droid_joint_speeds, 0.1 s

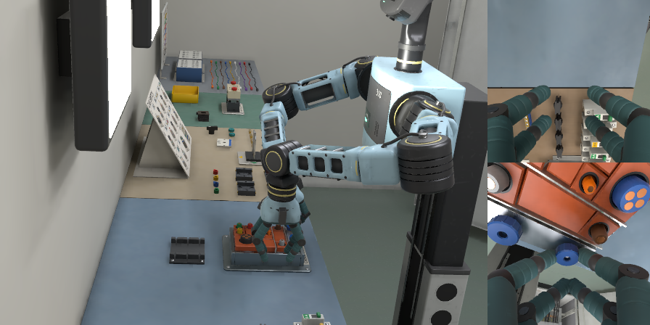R joints 69 16 -99 100 -94 93 -35, 287 -39 961, -35 -22 -91, 52 -85 1, 17, tips 18 -18 129, 19 15 131, -19 5 130, -19 -4 130. L joints 108 75 -121 124 -94 76 -132, 383 294 1052, 0 0 -100, -100 1 0, 37, tips 19 27 131, 19 -26 131, -19 -27 131, -19 26 131. Torso joints 845. Base. Camera 567 1490 1722, -8 -93 -36, -100 6 6

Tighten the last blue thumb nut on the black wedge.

[-0.07, 0.18, 0.11, 0.11, 0.04, -0.17, 0.55, 0.98, 0.000, 0.000, 0.000, 0.000, 0.000, 0.000, 0.000, 0.000, 0.000, 0.000, 0.000, 0.000, 0.00, 0.01, 0.00, 0.01, 0.00, 0.00, 0.00, 0.67, 0.000, 0.000, 0.000, 0.000, 0.000, 0.000, 0.000, 0.000, 0.000, 0.000, 0.000, 0.000, 0.000, 0.000, 0.000, 0.00]
